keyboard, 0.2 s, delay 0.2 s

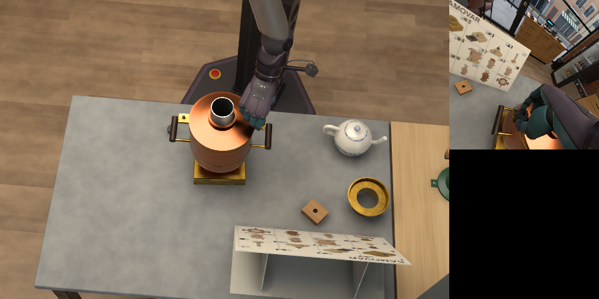R 139 1510 804, 1 100 0, -37 1 -93, 10, tips 14 28 124, 16 63 125, 7 43 71, -10 40 63, -21 39 57. Base. Camera 2571, 3 90 43, 100 -3 0

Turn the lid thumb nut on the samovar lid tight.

> w1 e23 x10 thumb 0 1 -1 middle 0 0 -2 ring 0 0 -3 little -1 0 -1
